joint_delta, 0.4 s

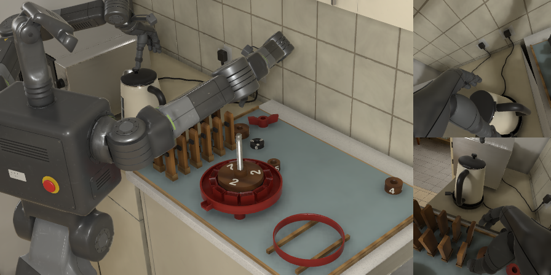R joints 99 25 -125 35 -15 82 120, 575 -209 172, -37 18 -91, 42 91 1, 68, tips 15 5 124, 24 88 126, 6 88 126, -10 40 66, -21 39 60. L joints 102 24 -82 93 67 -89 68, 530 49 288, 0 0 -100, -100 0 0, 96, tips 15 12 123, 21 -106 124, 4 -106 125, -13 -107 122, -28 -104 102. Torso joints 378. Base. Camera -1056 -1019 1186, 74 41 -53, 45 -89 -7

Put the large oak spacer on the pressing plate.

R481531487567505319606501t500500500i500500500m500500500r500500500l500500500 B500500500
